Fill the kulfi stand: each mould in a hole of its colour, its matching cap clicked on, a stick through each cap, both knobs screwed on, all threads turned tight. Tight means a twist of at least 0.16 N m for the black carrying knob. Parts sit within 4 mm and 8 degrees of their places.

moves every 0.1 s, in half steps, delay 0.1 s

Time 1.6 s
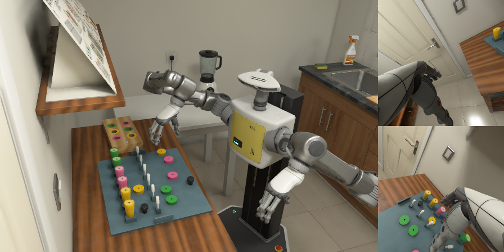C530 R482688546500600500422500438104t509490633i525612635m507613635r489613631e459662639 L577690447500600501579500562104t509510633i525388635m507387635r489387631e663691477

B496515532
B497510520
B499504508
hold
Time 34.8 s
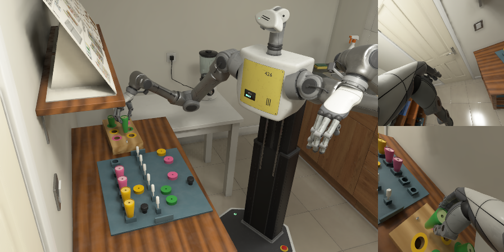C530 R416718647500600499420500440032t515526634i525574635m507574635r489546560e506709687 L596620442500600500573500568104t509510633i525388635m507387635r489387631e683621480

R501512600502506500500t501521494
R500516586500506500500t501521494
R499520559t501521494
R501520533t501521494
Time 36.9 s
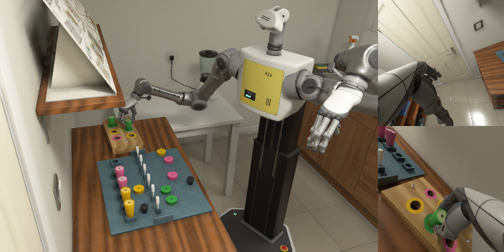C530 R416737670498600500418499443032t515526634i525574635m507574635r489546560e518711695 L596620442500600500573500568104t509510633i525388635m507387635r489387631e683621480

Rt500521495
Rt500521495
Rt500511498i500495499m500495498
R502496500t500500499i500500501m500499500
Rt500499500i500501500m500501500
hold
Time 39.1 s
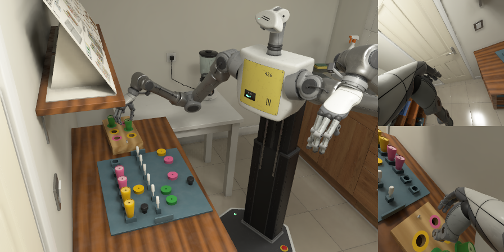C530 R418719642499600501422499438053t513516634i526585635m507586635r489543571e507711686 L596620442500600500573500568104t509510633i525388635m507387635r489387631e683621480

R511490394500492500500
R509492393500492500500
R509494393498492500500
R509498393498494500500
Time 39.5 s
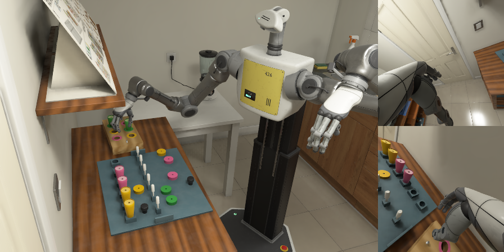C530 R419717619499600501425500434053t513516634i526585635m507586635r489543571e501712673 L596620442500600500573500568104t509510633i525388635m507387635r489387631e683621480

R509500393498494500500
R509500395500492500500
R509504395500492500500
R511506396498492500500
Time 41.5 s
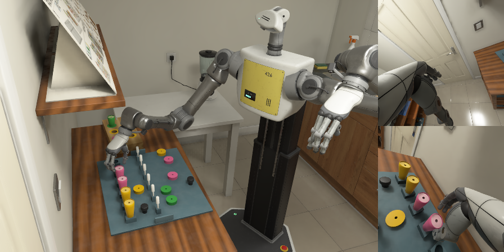C530 R423732557500600500435500424053t513516634i526585635m507586635r489543571e495711636 L596620442500600500573500568104t509510633i525388635m507387635r489387631e683621480

R501528504t501508500i500492500m500491500
R502512502t502510500i500490500m500490500
Rt500501500i500499500m500499500
Rt500508499i499496500m500496499r500500498
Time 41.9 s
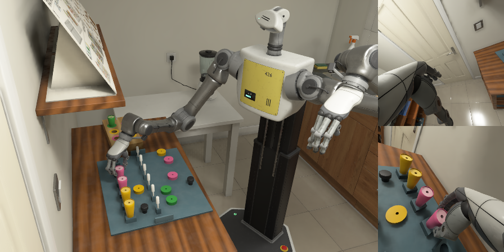C530 R423739557500600500435500424035t514525634i526576635m507576636r489543571e497713636 L596620442500600500573500568104t509510633i525388635m507387635r489387631e683621480

Rt501515496i499493498m500493497r500500497
Rt502521495i499489498m500489497r500500497
Rt501519495r500500497
Rt501519495i499489497m500490497r500500497
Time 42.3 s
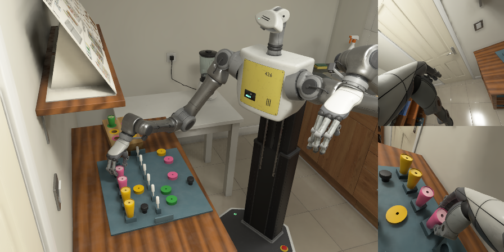C530 R423739557500600500435500424032t515527633i525576635m507575635r489543569e497713637 L596620442500600500573500568104t509510633i525388635m507387635r489387631e683621480

R499496504t501519495r500500497
R499486504t501520495r500500497
R499472504t501520495i499490498m499491497r500501497
R501456506t501520495r500501497e490492490
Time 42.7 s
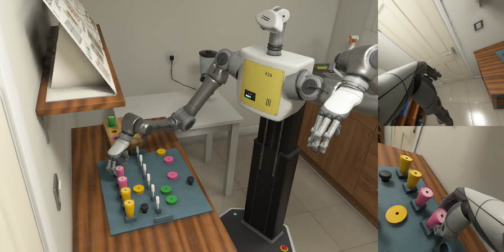C530 R423738557500600500435500424032t515527634i526575635m507574635r489543565e497712637 L596620442500600500573500568104t509510633i525388635m507387635r489387631e683621480

R499442516t501520495
R495440542500506500500t501520495r500501498
R490444572500510500500t501520495
R490452592500512498500t501520495r500501499
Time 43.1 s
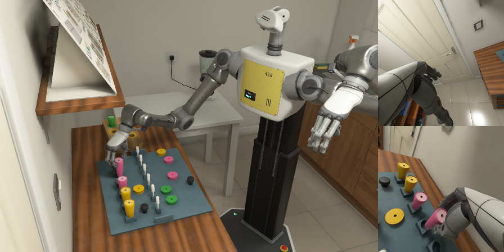C530 R423727561499600500434500425032t515527634i526575635m507574635r489544562e495711638 L596620442500600500573500568104t509510633i525388635m507387635r489387631e683621480

R488456602500514498500t501520495r500502499
R487462606500514498500t501520495
R487464608500514500500t501520495
R489468608500514500500t501520495
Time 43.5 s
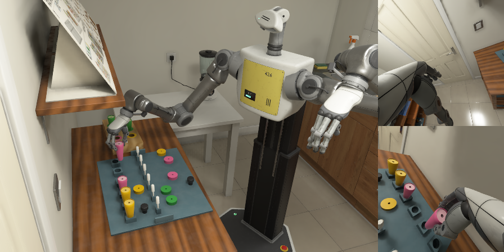C530 R420718582500600500427499432032t515527634i526575635m507574635r489547560e494711649 L596620442500600500573500568104t509510633i525388635m507387635r489387631e683621480

R489472608500516498500t501520495
R486476610502516498500t501520494
R486478610502516498500t501520494
R488478610500516498500t501520494
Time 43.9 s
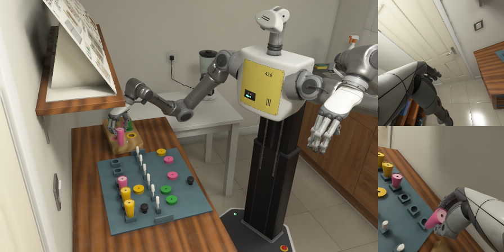C530 R418711604500600500420499440032t515527634i526575635m507574635r489547560e495711662 L596620442500600500573500568104t509510633i525388635m507387635r489387631e683621480

R488480612500514500500t501519495e508494547
R488484610500514500500t501519495
R488486610502516500500t501519495
R488488610502516500500t501519495
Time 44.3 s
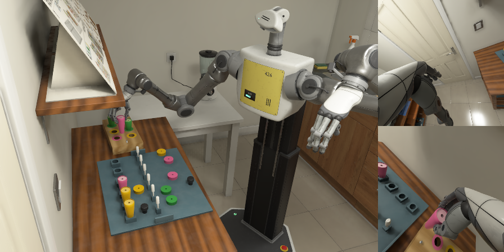C530 R415707631500600499413499451031t515527634i526575635m507574635r489547560e498709676 L596620442500600500573500568104t509510633i525388635m507387635r489387631e683621480

R488494610502516500500t501519495
R488498612500516498500t501519495
R488500610500516500500t501519495i498489497
R489506608502514500500t501519495
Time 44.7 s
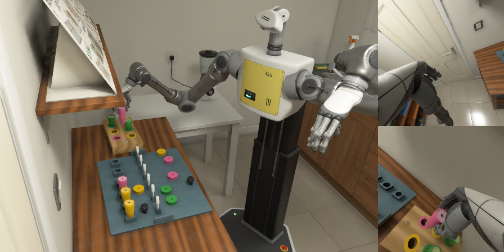C530 R412706652500600499408500460031t515527634i526575635m507574635r489547560e501708684 L596620442500600500573500568104t509510633i525388635m507387635r489387631e683621480

R489514608502514500500t501519494
R489528604502516500500t501520494
R491540598500514500500t501520494
R493554578500510500500t501520495
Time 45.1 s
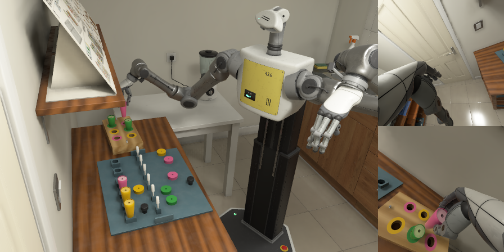C530 R410710675500600500404500470032t515527634i525575635m506574635r489547560e505706692 L596620442500600500573500568104t509510633i525388635m507387635r489387631e683621480

R496562556502508502500t500520495e525514499
R497552530t500520495
R500536510502502500500t500520495
R502518500t500520494
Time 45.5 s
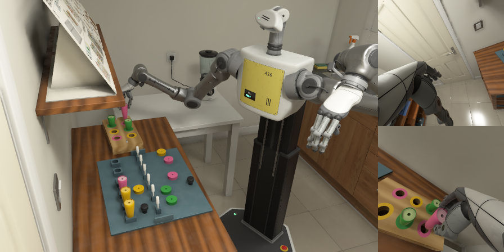C530 R408721688500600499403500476032t515527634i525575635m506574635r489547560e510708694 L596620443500600500573500568104t509510633i525388635m507387635r489387631e683621480

Rt500520494
Rt500520494
Rt500520495
Rt500520495
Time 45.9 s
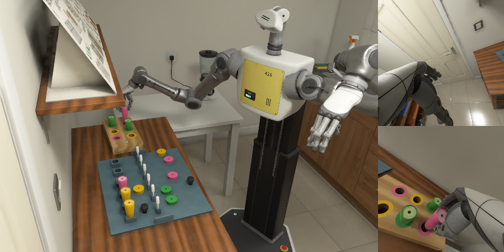C530 R408724688500600500403500476032t515527634i525575635m506574635r489547560e511709694 L596620442500600500573500568104t509510633i525388635m507387635r489387631e683621480

Rt500520495
Rt500520495
R502498498t500520494
Rt500520494
Rt500520494
Rt500520495
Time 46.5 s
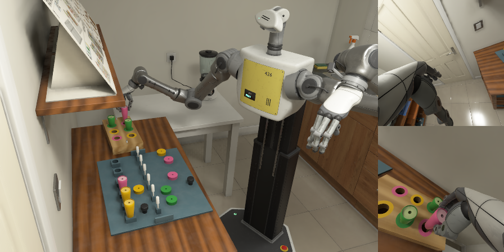C530 R408724687500600500403500476032t515527634i525575635m506574635r489547560e511709693 L596620442500600500573500568104t509510633i525388635m507387635r489387631e683621480

Rt500520495
R504502501500500502500t499520495
R505510503t499520495
R505520503498500502500t499520494
R503526503t499520494
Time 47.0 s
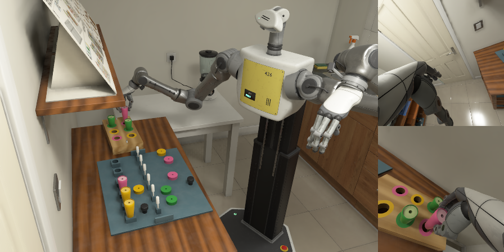C530 R409725688499600500403499476032t515527634i525575635m506574635r489547560e512709693 L596620442500600500573500568104t509510633i525388635m507387635r489387631e683621480

R502530502500500502500t499520494
R502536500t499520495
R502536500t499520495
R502530500t499520495
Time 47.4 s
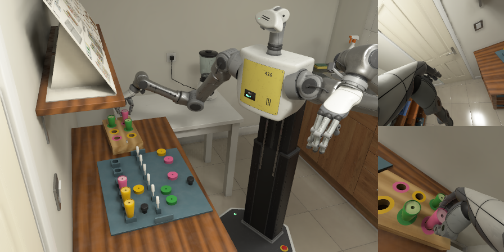C530 R409732688499600499403499476032t515527634i525575635m506574635r489547560e515711692 L596620442500600500573500568104t509510633i525388635m507387635r489387631e683621480

R502520502t499520495
R503508503t499520494
Rt499520494
R502500500t499520495i499490498
